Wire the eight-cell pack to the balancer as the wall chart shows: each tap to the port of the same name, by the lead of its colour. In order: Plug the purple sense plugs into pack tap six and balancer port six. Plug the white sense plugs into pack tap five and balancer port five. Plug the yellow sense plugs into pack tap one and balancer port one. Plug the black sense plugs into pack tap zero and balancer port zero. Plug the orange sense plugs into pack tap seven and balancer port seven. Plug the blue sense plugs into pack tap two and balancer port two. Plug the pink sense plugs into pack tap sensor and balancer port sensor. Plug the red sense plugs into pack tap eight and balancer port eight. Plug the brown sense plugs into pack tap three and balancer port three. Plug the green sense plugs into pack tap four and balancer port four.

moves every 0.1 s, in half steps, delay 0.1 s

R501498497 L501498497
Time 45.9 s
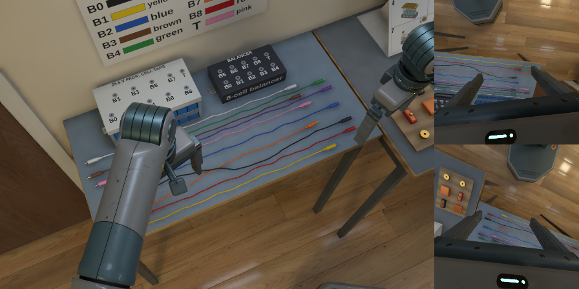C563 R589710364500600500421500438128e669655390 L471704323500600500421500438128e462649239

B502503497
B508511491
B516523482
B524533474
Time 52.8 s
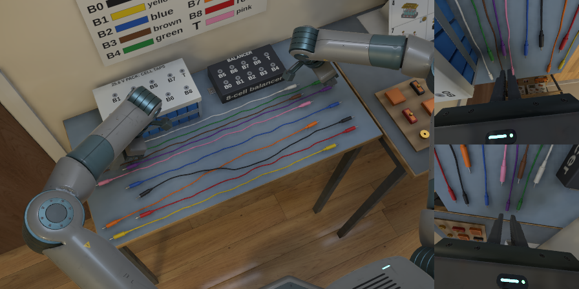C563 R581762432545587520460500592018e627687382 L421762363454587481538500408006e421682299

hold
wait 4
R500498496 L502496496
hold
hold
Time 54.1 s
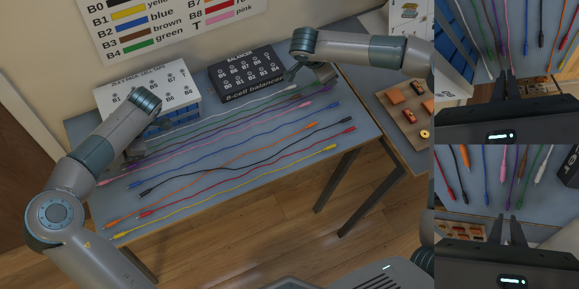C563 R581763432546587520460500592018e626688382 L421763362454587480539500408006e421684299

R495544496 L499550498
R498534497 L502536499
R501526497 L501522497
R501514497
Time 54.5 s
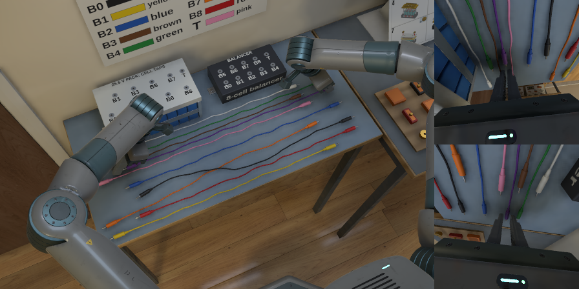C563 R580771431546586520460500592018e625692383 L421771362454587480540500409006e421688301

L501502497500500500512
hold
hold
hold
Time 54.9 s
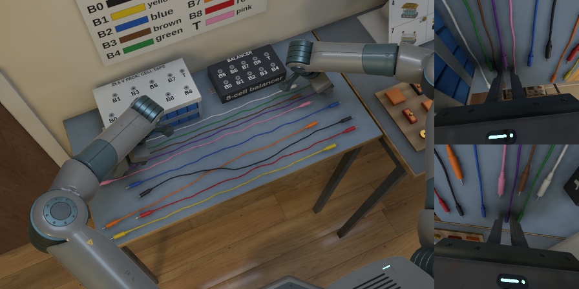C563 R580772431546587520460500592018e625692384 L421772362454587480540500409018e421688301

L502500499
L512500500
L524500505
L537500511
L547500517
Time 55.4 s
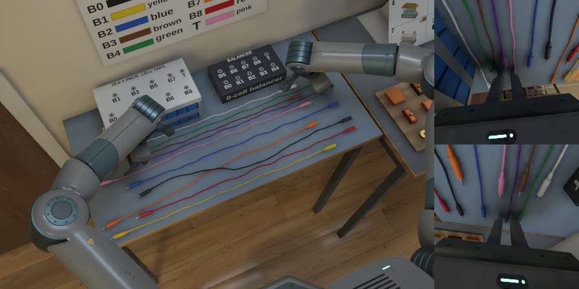C563 R580772431546587520460500592018e625692384 L423772363454586480540500409018e422688302

L548500519
L544500516
L529500511
L519500505
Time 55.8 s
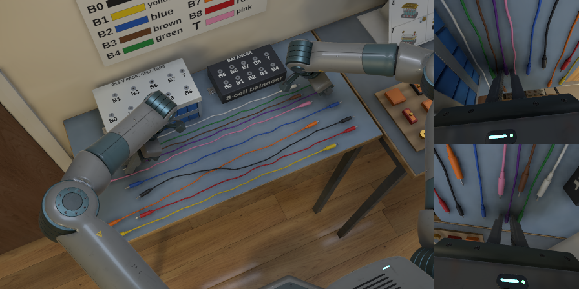C563 R580772431546587520460500592018e625692384 L430772366453586479541500409018e427688307

hold
hold
R499498498500500500481 L504500500501500497482
hold
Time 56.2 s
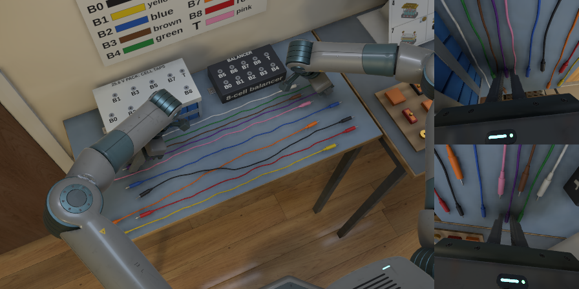C563 R580772431546587520460500592018e625692384 L432772367454586479541500409018e427688307

L502500499
hold
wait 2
R499490498500502504500 L501492495503498498500
R495478496501504509500 L505480493507496496500
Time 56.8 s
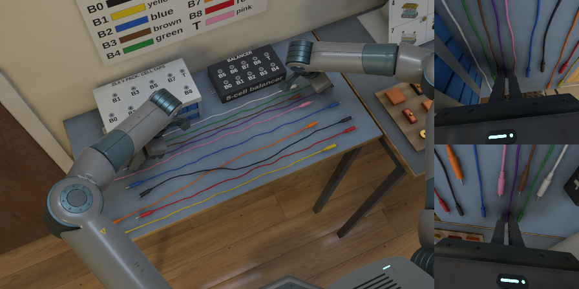C563 R580772431546587520460500592009e625692384 L432772367454587480541500409009e427688307

R489460493503510517500 L514458492516490491500
R480446489506516527500 L521438492524484486500
R464436486509524539500 L531422498534476478500e467458447
R450432481509528548500 L535408505542472473500
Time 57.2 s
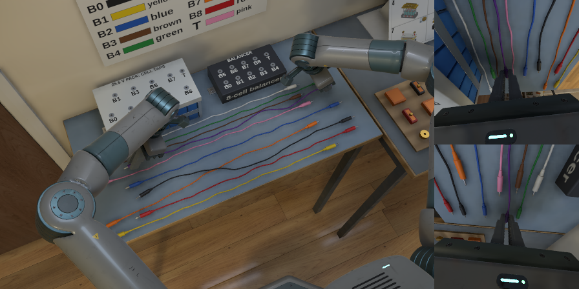C563 R578766430537591519466494594009e631689382 L435765366460591486546507412009e422683300

R432434479511532556500 L544400516548466468500
R423436478514536561500 L546396524552464466500
R417438476515538565500 L547394530555462464500
R415438480515538565500e550500483 L547394533556462465500
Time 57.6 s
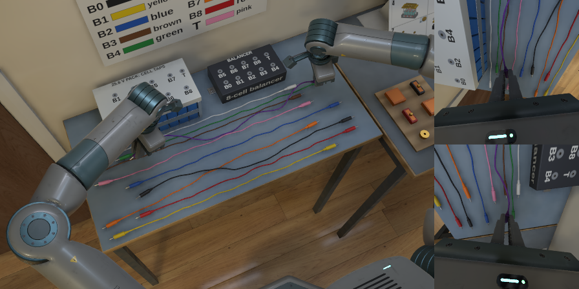C563 R567755427510597521490480597009e640687379 L442749369478597507565520427009e416677288

R411442486513538566500e547506485 L547402538558462464500
R405446495513538566500e532512491 L545410546558464464500
R394458513513538566500e516522500 L541430559557464463500
R384470530514538568500 L538448575557464463500
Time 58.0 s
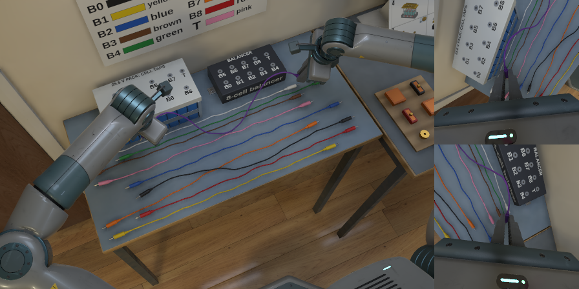C563 R551745425478593530522474594009e647688377 L450732377493593537584526452009e410676278

R373484548516538567500 L535472588557462463500
R366494559516538567500 L531488598558462464500e490538510
R365498566515538565500 L528496601558462464500
R368502567515536565500 L527500600556464465500
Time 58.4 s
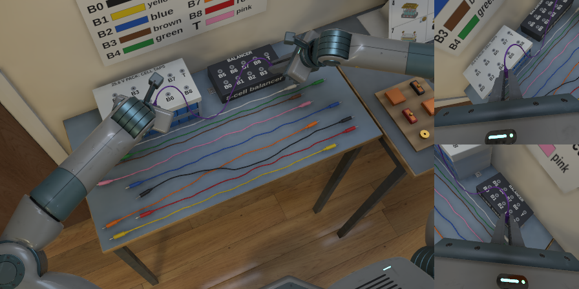C563 R529743433454576545552482584009e641696381 L455727392498576565597518481009e408681278

R382510559515532558500 L525510587550468471500
R403522549512528549500 L521520573543474475500
R432532534510520533500e450572517 L517532550531482482500
R459538521508512521500 L510536529521488488500
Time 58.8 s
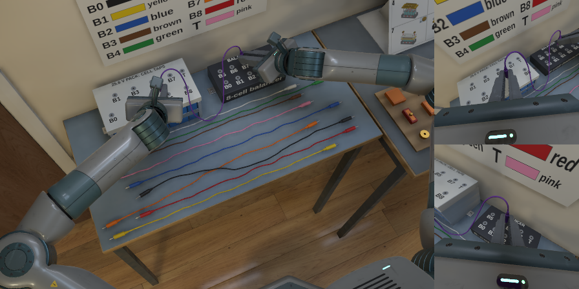C563 R510745443442556559570497572009e631709385 L459730407496556583600504502009e408693285

R480536509504506511500 L505534513e499540514
R493528504 L502526503e502522511
R500516500 L502516499
hold
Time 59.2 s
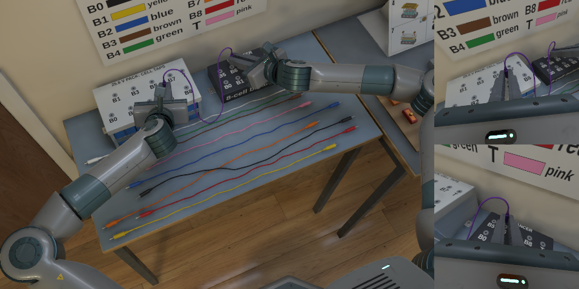C563 R506751445440550563573501569009e630715385 L459735410495550586600500506009e408698287

hold
hold
hold
R501504497 L503504498
R501512497502502499500 L504510500
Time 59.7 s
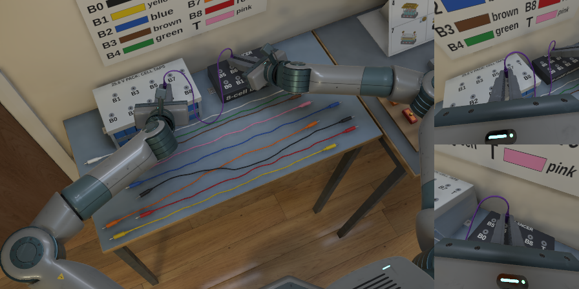C563 R506752445440550563573500569009e630715385 L459736410494550586600500506009e408698287

R501520497 L504518500
R501522497 L502522499
R500516500500500500500 L501518497500502500500
L501508497
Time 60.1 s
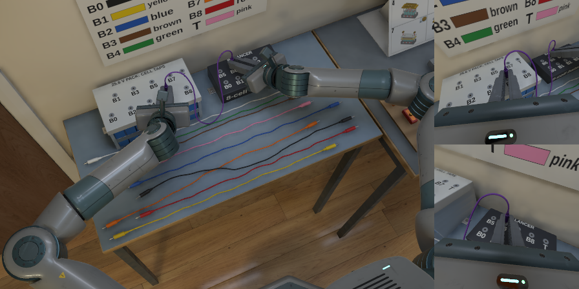C563 R506755445441550564573500568009e629717385 L460740410495550587600500506009e408701287

hold
L501504497497500499500
hold
hold
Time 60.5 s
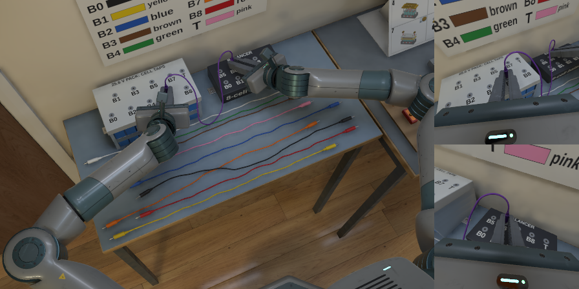C563 R506755445441550563573500568009e629718385 L460740410495550587600500506009e408701287

hold
R499516498496500498500 L501514497496500500500
R499528498 L502526499
R499536498495500496500 L502536499493500500500
R499540498 L500538500e506506510
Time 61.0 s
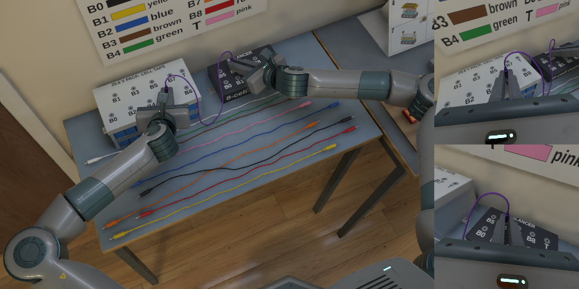C563 R506757445441550564573500568009e629719385 L460741410495550587600500506009e408702288

R499540498 L500538500e505504509
Le504504507
hold
hold
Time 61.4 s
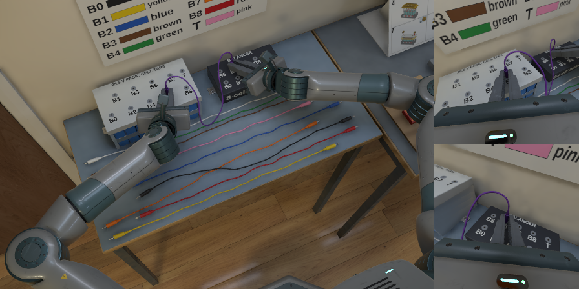C563 R506758445441549564573500568009e629720385 L460742410495550587600500506009e408702288

R499514498495500496500 L501512497495500499500
R501498497497500499500e498486501 L501498497497500499500
R501494497e498484501 L501494497
Re500492500 L501494497500500500500
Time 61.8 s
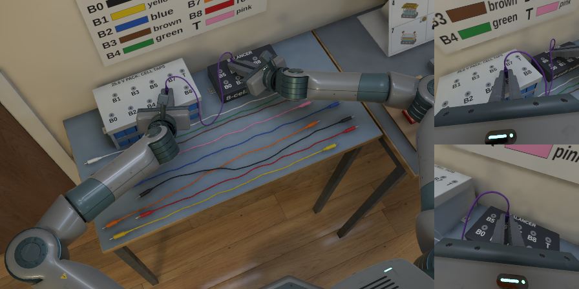C563 R506758445441550564573500568009e629719385 L460742410495550586600500506009e408702288

hold
hold
hold
hold
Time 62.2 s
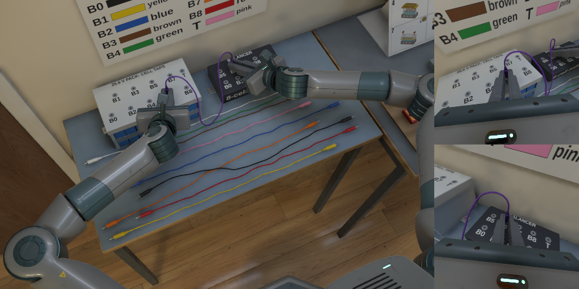C563 R506758445441550563573500568009e629719385 L460742410495550586600500506009e408701287

R501494497502500499510 L500494496500500500510
hold
hold
hold
R504498495 L501498495
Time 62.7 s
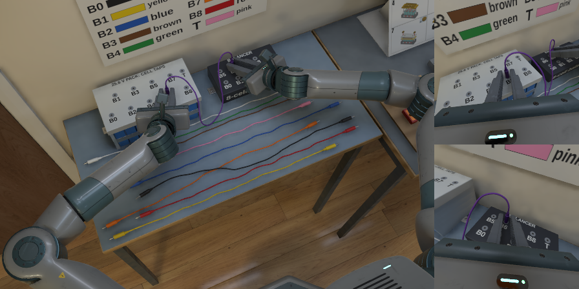C563 R506757445441550564573499568019e629718385 L460741410495550586600500506019e408701287

R510494490499498498500 L502492487498500501500
R520486479497496495500 L500484472495504503500
R530478469497492488500 L496478456492508507500
R543478459494486478500 L485480442484514512500
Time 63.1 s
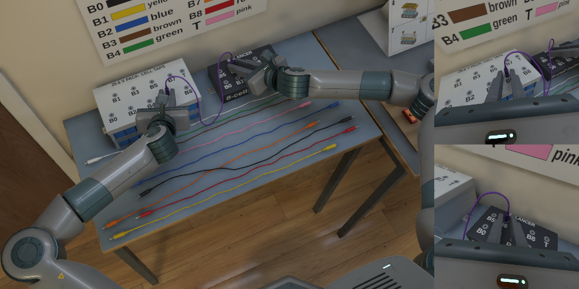C563 R508756443441552562572499569019e632716385 L460740408496552585600501505019e407699285

R555480452492480466500e531422489 L472484431473522518500
R566488450489474453500 L457490425463528524500
R571494450486468443500 L445496425456536528500e493434448
R573500451485464437500 L436502426451540531500e500438461
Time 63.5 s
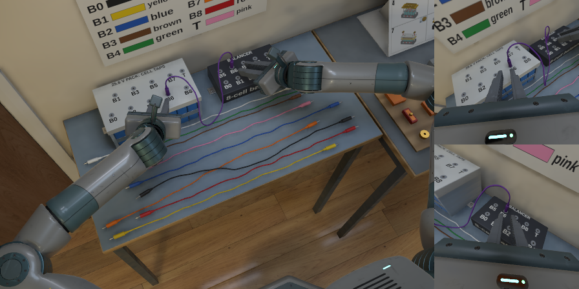C563 R517753436447566553562487578019e637702383 L454738396500565576599512491019e404689275

R575502454483460434500 L432506426449542532500
R576504456482460432500 L429508425446542531500
R577502461481460430500 L428510426445544532500
R573504467482460429500 L423518434446544534500
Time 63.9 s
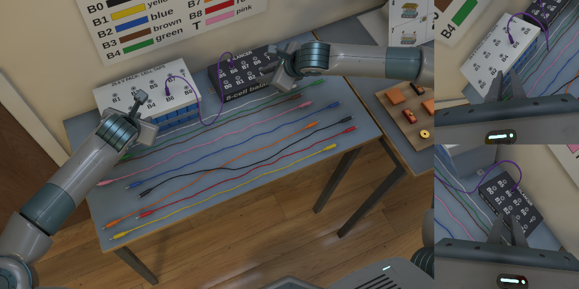C563 R530754429466587537535475590019e634690381 L442739384502584554590522462019e405682271

R570506481482460429500 L414528443446544534500
R565510497482460429500 L405540455446542534500
R560512512483462431500 L399550468446542534500e534498568
R556516521483462431500 L393558479447542535500
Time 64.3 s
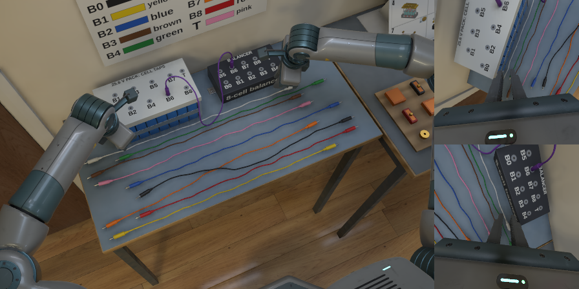C563 R542755426498597523502477597019e622685382 L427744375495597525572521434019e408680277

R552516526483462431500 L393562483448542534500
R547518526486464436500 L400562486452540532500
R539520524488468442500 L412560488457536529500
R532520519492474454500 L432550491466528524500
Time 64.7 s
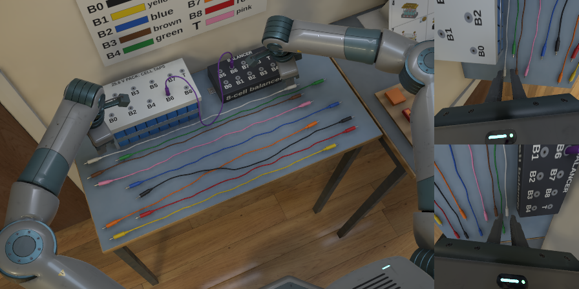C563 R550758431531594518474490596019e605685383 L409755372480598498551509414019e414683290

R521518513494482466500 L455538494474520519500
R514512508498490480500 L475524496485512513500
R508506502 L489512497
R504500500501498497500
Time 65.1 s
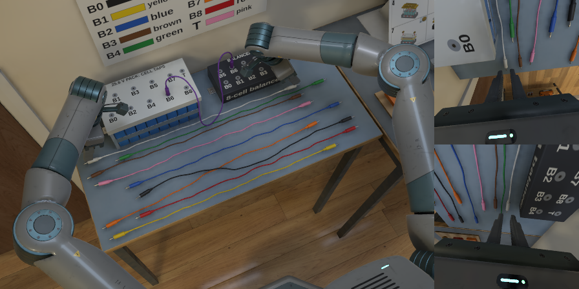C563 R554761434546587519463500593019e598687383 L401762371470594487540500408019e417686295

hold
L502498499
hold
hold
hold
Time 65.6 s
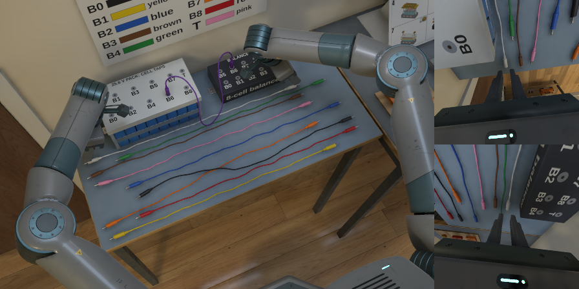C563 R554761434546586519462500593019e598687383 L401762371469594486540500408019e417686295

hold
R503500498 L503498501
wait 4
R495518496 L508516498500502500500
R492538493 L513536499
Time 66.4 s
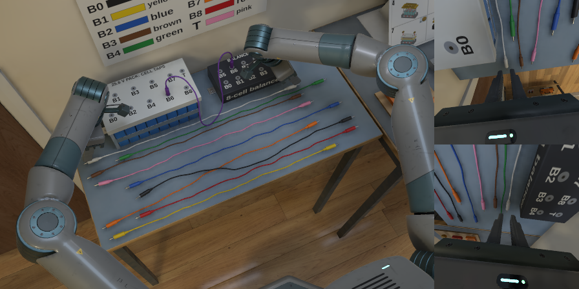C563 R554762434546586519462500593019e598688383 L401762371469594487540500408019e417687296

R490552494 L514552501
R494550497 L510550501
R498536497 L506536499
R501520497 L503520498
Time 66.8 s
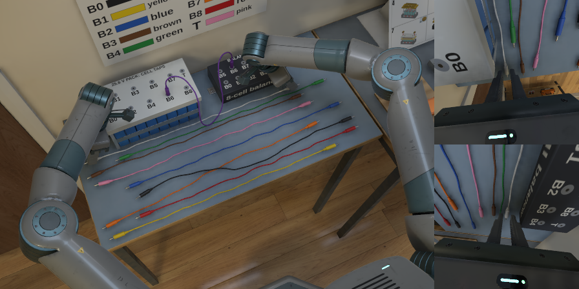C563 R552770433547586519463500593019e596692384 L403771372469594486539500408019e417691297

R502508496
hold
hold
R502502499498500501481 L502498499500500500481
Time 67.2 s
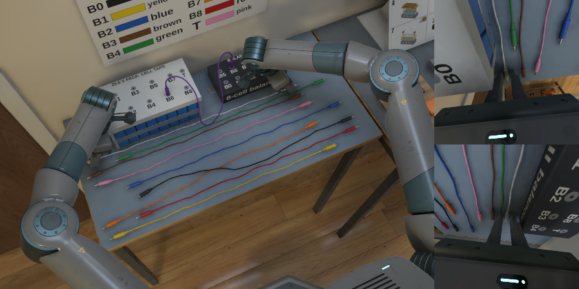C563 R552772433546586519462500593019e596693384 L403772371469594487539500408019e417691297

L502498499
hold
hold
R502502499
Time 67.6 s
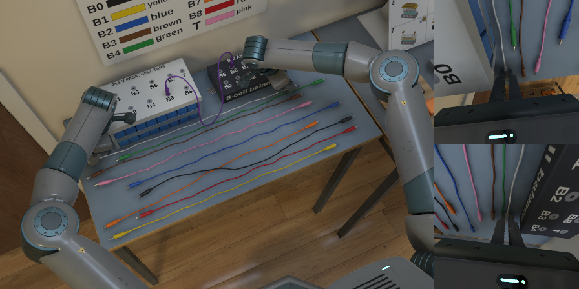C563 R552772433546587518463500593009e596693384 L403772372469594487539500408009e417692297

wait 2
R501492495502502503500 L504488495503498498500
R499480491502504508500 L509476492507496496500
R496460481504510519500e530470496 L520456491516490491500
R489442474507516528500e548464495 L532438488524484486500
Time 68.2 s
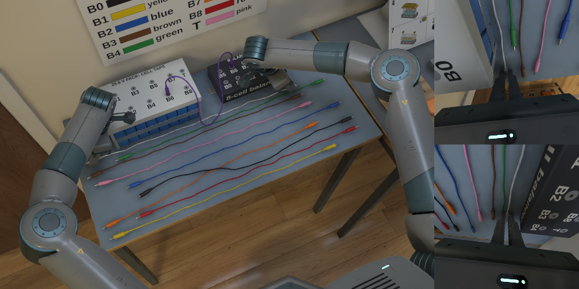C563 R552770432544588519464499593009e599691384 L404771371470595488540502408009e415690294

R483424466510524541500e567456492 L549418488534476478500e466462432
R470416460510528550500 L563406489543470471500e459466417
R460412458512534558500 L578398495550466467500e458470407
R451412459514536564500 L588394496553464465500e457480402
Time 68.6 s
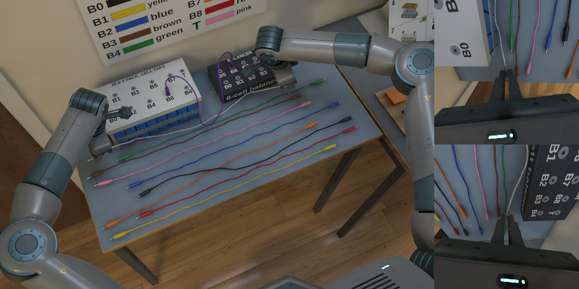C563 R548758427525595519479486597009e613682382 L412757370483598506554514417009e408683279

R447412459515538565500 L592392500557462463500e461486405
R446412462513538566500 L593392504558462460500e466494409
R440418472514538568500 L589398518558462460500
R432430486514538568500 L583410535558462460500
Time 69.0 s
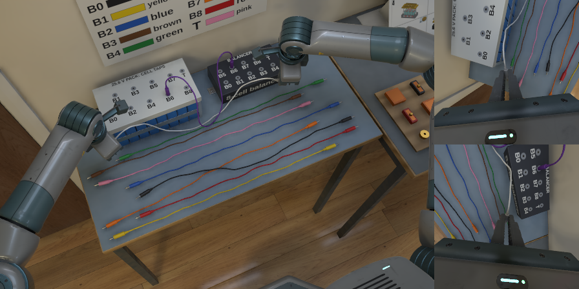C563 R539743420493596525509475596009e628679379 L427739370498593537575526439009e402681263

R420446509516538567500 L572432569559462462500
R408462532516538567500 L561454599559460462500
R395480554516538567500 L552474630559462462500
R388492569516538567500 L545488650559462462500
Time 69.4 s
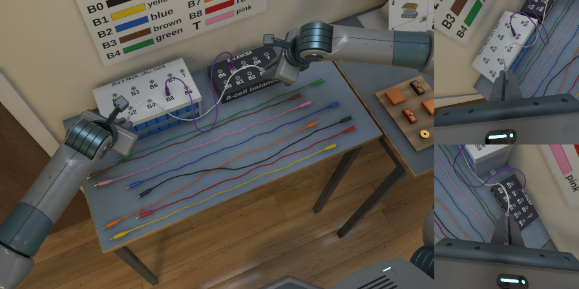C563 R525734422464585539540477589009e633683380 L439728383504575566592524468009e401684262

R387500577516536567500 L542496658560462463500e518560591
R392504576516536564500 L540500653556464465500
R408514565514530557500e452574525 L534506631550470471500
R428526551513524546500e453578522 L526512605542476476500
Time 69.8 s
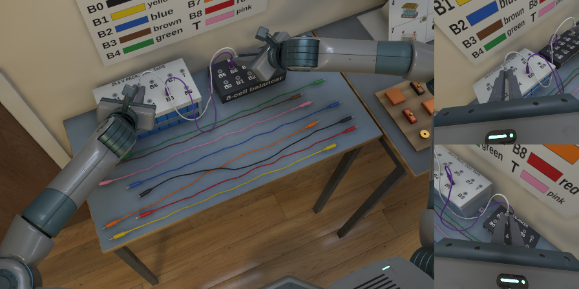C563 R506735435445564555565491576009e626694384 L445728409500549587599510495009e404695278

R452546532510516529500 L517522569529482483500
R474560519506510518500 L509528539517488490500
R489566509 L503532517
R497562502502502503500 L503530505
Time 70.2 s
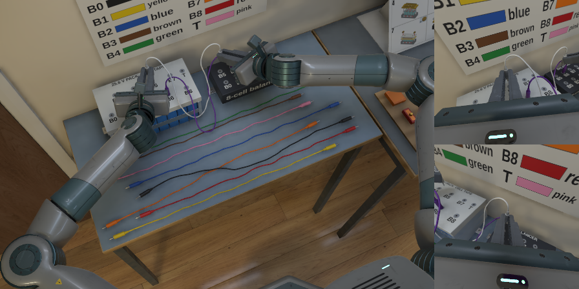C563 R497743441441551562573500569009e622706386 L447732421495535594600500505009e406708286

R499548498 L502524499
R501534497e492524502 L502516499
R502518499e494510501
Re496502500
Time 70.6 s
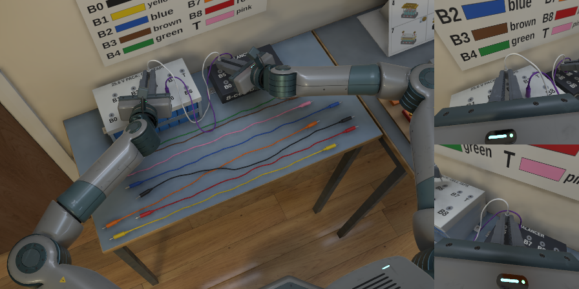C563 R497751441441550563573500568009e621711387 L447736422494534594600500506009e406711286

hold
L501498497
hold
hold
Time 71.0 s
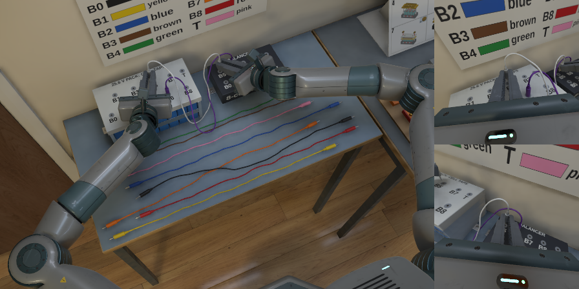C563 R497752441441550563573500568009e621710387 L447736422494534594600500506009e406711286

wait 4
R502506496 L502504499
R502514496 L500512500
R502520496 L500520500
R501524497 L502524499e504510507
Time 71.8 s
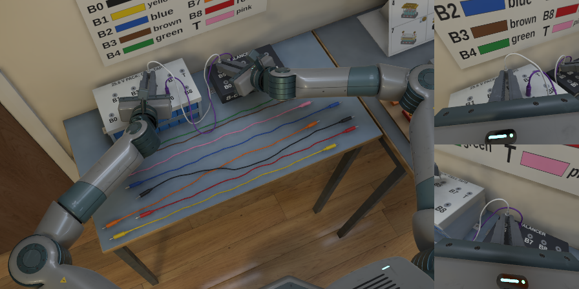C563 R497753441441550563573500568009e621712387 L447738422494534594600500506009e406712286

R499526498499500498500 L502528499498500501500e505508509
R499532498498500497500 L502532499496500500500
R500540500495500496500 L502538499
R500542500 L500540500493500500500
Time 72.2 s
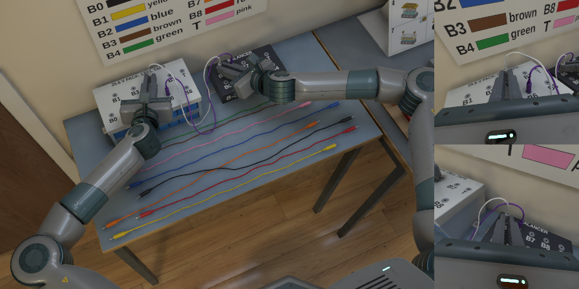C563 R497756441441550563573499568009e621714387 L447741422494534594600500506009e407714287

R500542500493500495500 L500538500
R500536500
hold
hold
